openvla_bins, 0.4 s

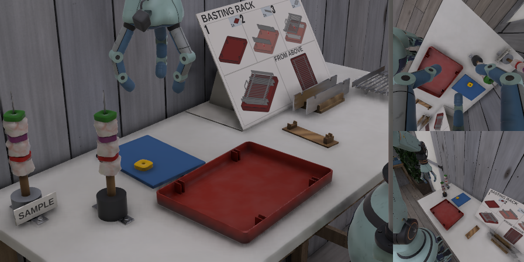R -64 -83 964, 1 91 41, -80 -24 55, 70, tips 0 -43 147, 37 21 147, -37 21 147. Base. Camera 618, -1 -91 -41

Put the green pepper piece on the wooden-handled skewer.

138 128 119 128 128 128 126 128 128 128 128 128 128 128 128 128 128 128 128
